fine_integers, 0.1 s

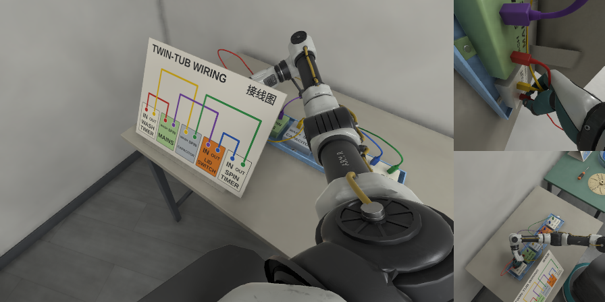R 564 -463 64, 75 29 -60, -36 93 -1, 0, tips 16 38 124, 16 59 126, 7 45 63, -10 43 56, -22 42 51. Base. Camera 83 -49 557, 48 -36 -80, -56 -83 3
56390,-46278,6395,-4156,21810,1978,0,1588,3774,12367,1565,5879,12570,657,4464,6288,-1036,4286,5574,-2192,4186,5122,0,0,0

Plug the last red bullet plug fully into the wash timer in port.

56249,-46227,5624,-4155,21848,1993,0,1989,7171,10581,2353,2171,10480,653,4481,6352,-1050,4315,5531,-2139,4160,5144,18,10,6
